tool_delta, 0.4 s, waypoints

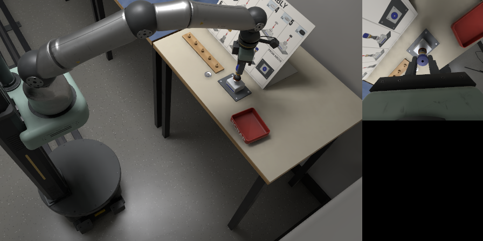R 263 911 815, 0 100 0, -13 0 -99, 28. Base. Camera 1030, 4 84 53, 100 -5 0

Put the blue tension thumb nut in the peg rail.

R494493486500500500472 B500500500
